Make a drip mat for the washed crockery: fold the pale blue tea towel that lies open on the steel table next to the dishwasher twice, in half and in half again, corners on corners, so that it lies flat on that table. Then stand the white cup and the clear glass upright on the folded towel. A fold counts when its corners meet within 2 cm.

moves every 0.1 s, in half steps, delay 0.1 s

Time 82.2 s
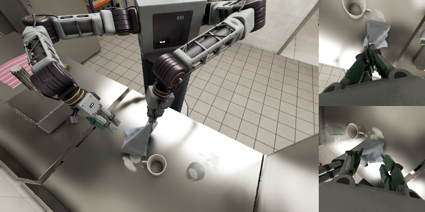C556 R453624310544588485420546539058e375582405 L496624320475596492407473474002e586559392

R509484512508530482500 L509456502499476506500
R509484512508530482497 L509456502499478506500
R507484513510530481500 L508456500499478506500
R507484515510530481500 L508456500499476506500
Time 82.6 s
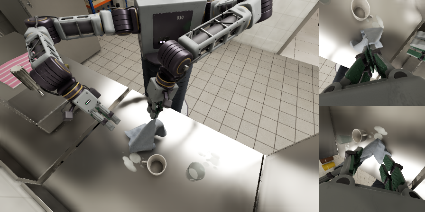C556 R455621312552583480439553559058e373586410 L497615320472595486414469458002e589552395

R509484514510528481500 L510454500497478505500
R512486516514526480500 L512454499495480505500e504474516
R514484517516522478500 L512452499495482505500
R514484517515522476500 L514452499495482505500
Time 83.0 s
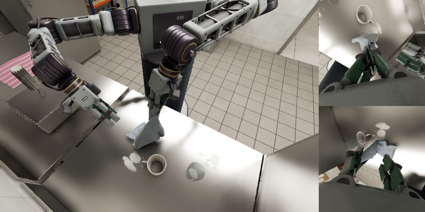C556 R457618315558577475461554575055e371589414 L499606319471594479424465446002e591547399

R515484519517522476500 L514452499495482505500
R515486519517520476497 L512450497495482505500
R514484517517520476500 L512450497495482503500
R514486517517520476500 L514450497495484503500e495476515
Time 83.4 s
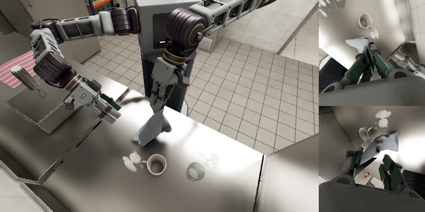C556 R460616318568569474483549586053e369593419 L501596318471592472433460437002e593542403

R515486519517520476500 L514452499495484505500
R515484519517522476500 L514452499495482505500
R515484519515522476500e498522519 L514454499495482505500
R514484517517520476500e498526519 L514452499495482505500
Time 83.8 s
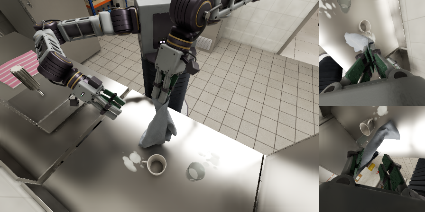C556 R462613322575560471506538592052e368596424 L504586317472590465443455431002e594536407

R512486518517520476497e499522521 L514452499495484503500
R514482517515520476497e499514521 L514450497495484503500
R517486519515518476500e499516521 L514454497495484503500
R519486520515514476500 L516454496495486503500
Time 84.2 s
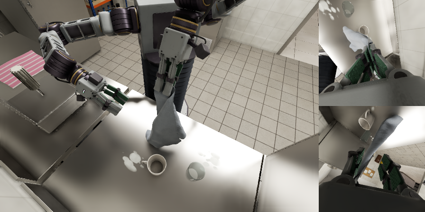C556 R465610325580549465526523594049e368601429 L506576316474587458453451426002e594531411

R521484520515512476500 L517452494495490503500
R519488518515510476500 L518456496497492503500
R516488515512508479500 L514464497497494503500
R511490512507506486500 L508474500498494500500e489494505
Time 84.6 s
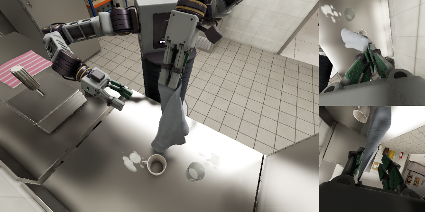C556 R469608328584539463538506592049e367605433 L510567315476585454461448424002e594529413

R508492508 L504484501e488498503
R503496505502500498500 Le493504497
hold
hold
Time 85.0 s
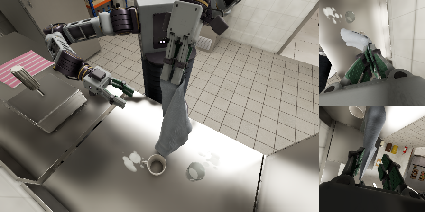C556 R470607330586534462541500591049e368606435 L510563314477585452463447424002e593528414

hold
hold
hold
R503498503 L503498505
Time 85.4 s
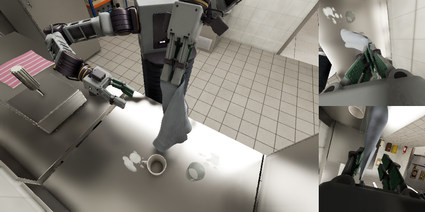C556 R470607330586534462541500591049e368606435 L511564314477585452463447424002e593528414

hold
L503496503
hold
hold
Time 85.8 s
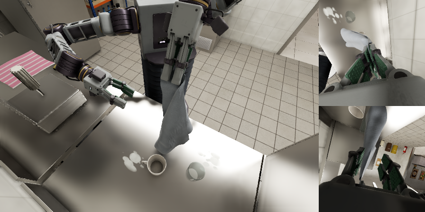C556 R470607330586534462541500591049e368606435 L511564314477585452463447424002e593528414

hold
hold
hold
hold
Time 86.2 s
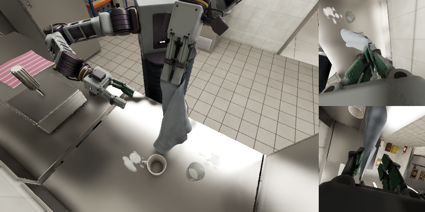C556 R470607330586534462541500591049e368606435 L511564314477585453463447424002e593528414

hold
hold
hold
hold
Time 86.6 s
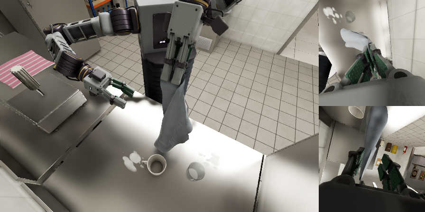C556 R470607330586534462541500591049e368606435 L511564314477585453463447424002e593528414

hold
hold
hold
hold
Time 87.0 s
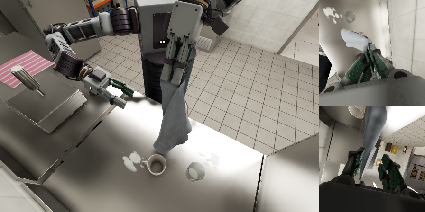C556 R470607330586534462541500591049e368606435 L511564314477585453463447424002e593528414

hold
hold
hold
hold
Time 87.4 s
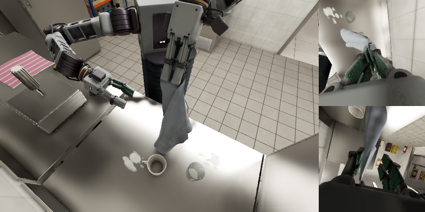C556 R470607330586534462541500591049e368606435 L511564314477585453463447424002e593528414

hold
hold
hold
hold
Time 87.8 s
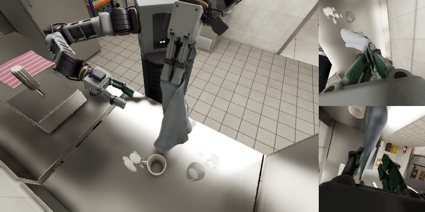C556 R470607330586534462541500591049e368606435 L511564314477585453463447424002e593528414

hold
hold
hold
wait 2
R502496502498500500497 L501496504498502502500
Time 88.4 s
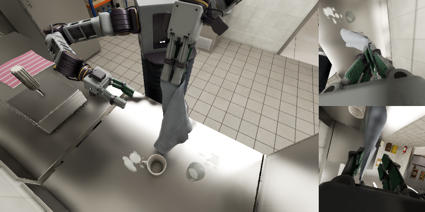C556 R470607330586534462541500591049e368606435 L511564314477585453463447424002e593528414

R512498497498500498500 L501494504498508502500
R521500493499498496493 L502492502500514500500
R534500488499494494500 L502490500500522500500
R543502482496492493496 L500488500500530500500e506520482
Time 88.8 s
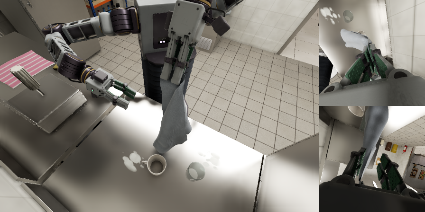C556 R473608328587532463540500592042e367605433 L511563314473585454457447427002e595529413

R547502481496494491500 L500488500500532502500
R545502482496494491496 L500486502500532502500
R545502484496492491500 L500488502500532500500
R544502484496494491500 L500486502498532500500
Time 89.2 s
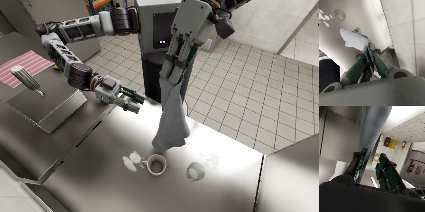C556 R483609323591526467535500594035e368598423 L510561313463585462441447439002e597534410

R536500488496496493500 L498488502498526500500
R527500492497496495500 L501492504500518500500
R514498499 L501494504500510500500
hold
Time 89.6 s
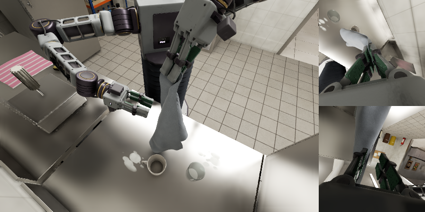C556 R490610320593521469531500595035e371592415 L510559313457585469432447450002e597538406

hold
hold
hold
hold
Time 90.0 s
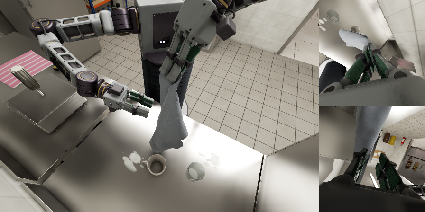C556 R490610320593521469531500595035e371591414 L510559313456585469431447450002e597538406

hold
hold
hold
hold
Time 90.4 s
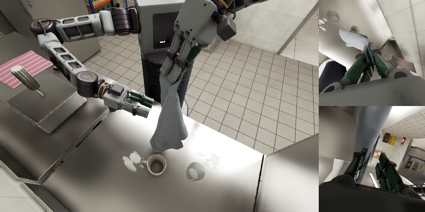C556 R490610320593521469531500595035e371591414 L510559313456585469431447450002e597538406

hold
hold
hold
hold
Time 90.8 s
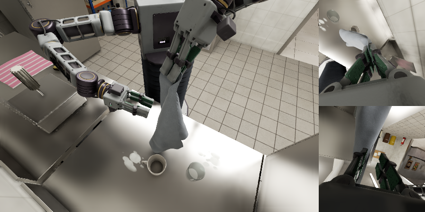C556 R490610320593521469531500595035e371591414 L510559313457585469431447450002e597538406

hold
hold
hold
hold
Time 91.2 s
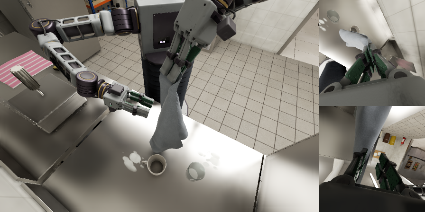C556 R490610320593521469531500595035e371591414 L510559313457585469431447450002e597538406

hold
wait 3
R513498501500502498497
R520502499499502496495
R518502500
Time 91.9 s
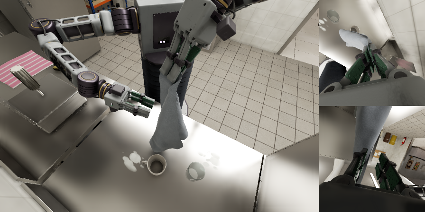C556 R491611320593520469532500595031e371591414 L510559313457585469431447450002e597538406

R513498501
R509498504
R507498505498502498500e502504491
R507498503e502512491 Le495506495
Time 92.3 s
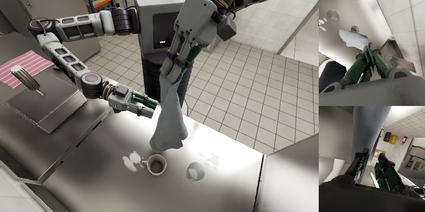C556 R494611319593519468532500595030e372589411 L510559313456585469431447450002e597538406

R508498500e504508491
R510498500500500498500e505506487
R511500502e506508488 Le495506495
R509498502e504504491
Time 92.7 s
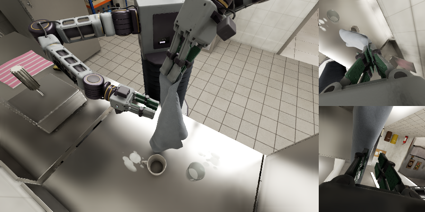C556 R495612319593518468533500594030e372591410 L510559313457585469431447450002e597539406

R511498502500502498500e504504491
R515500501e507510486 Le495506495
R520500499499502496500e510512481
R524502499e509516477 Le495504495
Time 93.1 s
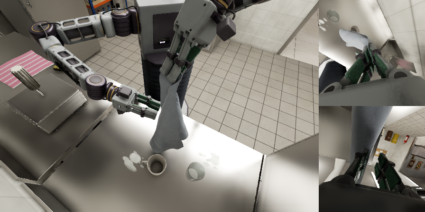C556 R497612318593516467534500594030e373592409 L510559313457585469431447450002e597539406

R524504497
R526502496498502498500
R526500498
R525500501500500498500
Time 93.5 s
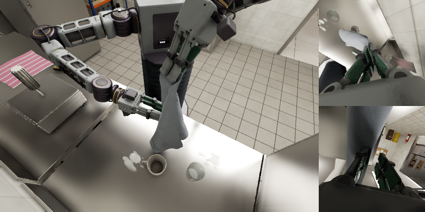C556 R502614317593515466535500594030e375594405 L510559313457585469431447450002e597539405

R523500503
R523502503e511516483
R521502501
R517502502
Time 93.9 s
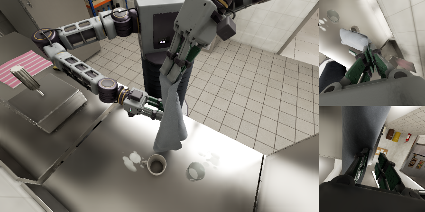C556 R507614317593514466534500594030e377596402 L510559313457585469431447450002e597539405

hold
R505496503
hold
hold
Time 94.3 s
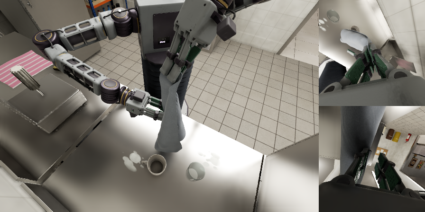C556 R509615317593514466534500594029e377597400 L510559313457585469431447450002e597539405

hold
hold
hold
hold
